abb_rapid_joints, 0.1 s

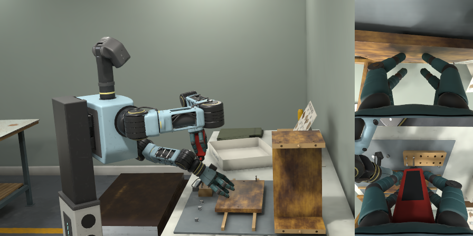R joints 92 22 -88 104 84 -98 29, 437 -43 212, 13 -12 -98, 62 79 -1, 35, tips 19 -27 129, 19 24 129, -19 25 130, -19 -25 130. L joints 40 -6 -80 81 -3 -61 -32, 461 -209 66, 66 -42 -62, 54 84 0, 31, tips 18 23 131, 19 -24 131, -19 -22 131, -19 22 131. Torso joints 718. Base. Camera -614 -1853 770, 45 87 -20, 88 -47 -6
T_ROB_R: MoveAbsJ [91.9,22.3,-88.0,103.5,83.8,-97.6,28.6], vmax, fine, tool0;
T_ROB_R: g_MoveTo 34.7;
T_ROB_R: Set_thumb [18.6,-26.5,129.0];
T_ROB_R: Set_index [18.6,24.4,129.5];
T_ROB_R: Set_middle [-18.6,24.9,130.0];
T_ROB_R: Set_ring [-18.6,-24.7,129.7];
T_ROB_L: MoveAbsJ [40.0,-5.8,-79.9,81.3,-3.1,-61.4,-32.4], vmax, fine, tool0;
T_ROB_L: g_MoveTo 30.8;
T_ROB_L: Set_thumb [18.3,23.3,131.3];
T_ROB_L: Set_index [18.6,-23.8,130.8];
T_ROB_L: Set_middle [-18.6,-22.4,130.9];
T_ROB_L: Set_ring [-18.6,22.5,130.8];
Set_torso [718.0];
Set_base [0.0,0.0,0.0];

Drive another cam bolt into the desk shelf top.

T_ROB_R: MoveAbsJ [92.8,22.4,-87.0,103.2,85.0,-98.7,28.2], vmax, fine, tool0;
T_ROB_R: g_MoveTo 19.8;
T_ROB_R: Set_thumb [18.6,4.3,115.1];
T_ROB_R: Set_index [18.6,-19.9,101.4];
T_ROB_R: Set_middle [-18.6,-19.9,102.0];
T_ROB_R: Set_ring [-18.6,19.6,102.5];
T_ROB_L: MoveAbsJ [39.9,-5.9,-80.1,79.8,-3.0,-60.1,-32.3], vmax, fine, tool0;
T_ROB_L: g_MoveTo 34.5;
T_ROB_L: Set_thumb [20.4,26.5,131.4];
T_ROB_L: Set_index [18.6,-25.6,131.3];
T_ROB_L: Set_ring [-18.6,22.4,130.8];
Set_base [0.0,-0.1,0.0];
